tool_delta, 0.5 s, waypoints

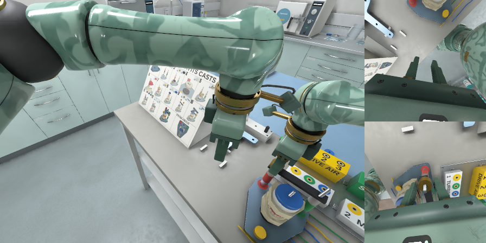R 267 379 242, 0 100 -1, 72 1 69, 44. L 87 275 216, 0 100 0, -36 0 -93, 32. Base. Head 0 42. Camera 516, 0 67 74, 100 0 0

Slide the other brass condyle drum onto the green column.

R478529419500500500508 L500500500 B500500500 E501501
